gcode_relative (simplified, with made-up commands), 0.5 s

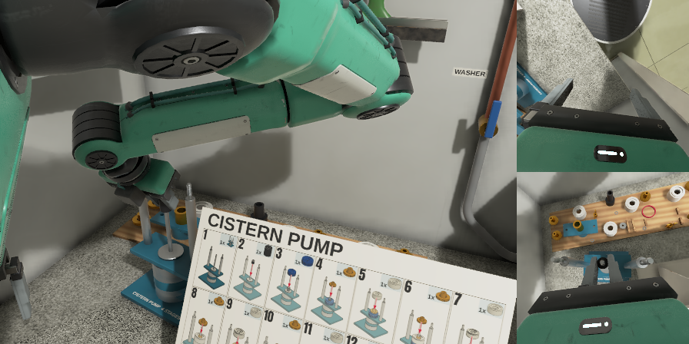R 465 -283 1006, 42 -41 -81, -70 -71 0, 19. L 346 3 942, 0 0 -100, 0 100 0, 110. Base. Camera -203 -198 1402, 83 -32 -46, -36 -93 0

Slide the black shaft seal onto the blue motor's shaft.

T1 G91 G1 X0.5 Y0.2 Z-68.1 A0.0 B0.0 C0.0 S0.0
